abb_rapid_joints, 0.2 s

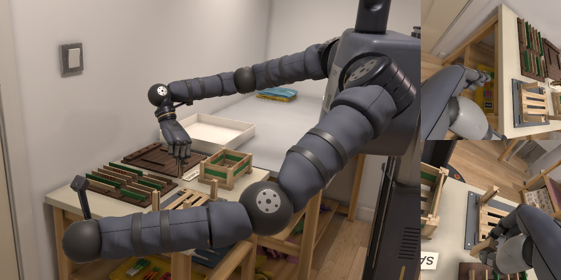R joints 65 30 -73 67 105 -91 -100, 522 -143 90, 1 0 -100, -70 72 0, 3, tips 15 35 125, 16 61 125, 7 45 63, -10 42 56, -22 42 50. L joints 45 36 -27 42 103 -91 7, 567 279 112, -50 -83 -26, -81 33 49, 96, tips 15 12 123, 21 -106 124, 4 -106 125, -13 -107 122, -28 -104 102. Torso joints 685. Camera 314 1068 609, 9 -94 -34, -99 -11 4
T_ROB_R: MoveAbsJ [65.3,29.6,-73.0,67.4,105.0,-91.5,-100.0], vmax, fine, tool0;
T_ROB_R: g_MoveTo 3.0;
T_ROB_R: Set_thumb [15.4,35.0,124.6];
T_ROB_R: Set_index [16.1,60.9,125.4];
T_ROB_R: Set_middle [6.7,45.0,62.7];
T_ROB_R: Set_ring [-10.3,42.1,55.9];
T_ROB_R: Set_little [-21.8,41.6,50.5];
T_ROB_L: MoveAbsJ [45.2,35.6,-26.8,41.7,103.4,-90.7,6.7], vmax, fine, tool0;
T_ROB_L: g_MoveTo 96.0;
T_ROB_L: Set_thumb [15.1,12.0,123.1];
T_ROB_L: Set_index [21.1,-105.7,124.2];
T_ROB_L: Set_middle [4.0,-106.2,125.3];
T_ROB_L: Set_ring [-12.5,-106.9,121.5];
T_ROB_L: Set_little [-28.1,-104.4,102.2];
Set_torso [685.2];

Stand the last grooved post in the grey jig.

T_ROB_R: MoveAbsJ [66.2,24.1,-75.1,66.0,103.1,-96.7,-107.3], vmax, fine, tool0;
T_ROB_R: g_MoveTo 0.0;
T_ROB_R: Set_thumb [16.3,44.7,121.4];
T_ROB_R: Set_index [16.7,51.5,122.1];
T_ROB_R: Set_middle [6.7,45.1,62.7];
T_ROB_R: Set_ring [-10.1,41.9,55.9];
T_ROB_R: Set_little [-21.2,41.2,50.8];
T_ROB_L: MoveAbsJ [45.2,35.6,-26.8,41.8,103.4,-90.7,6.7], vmax, fine, tool0;
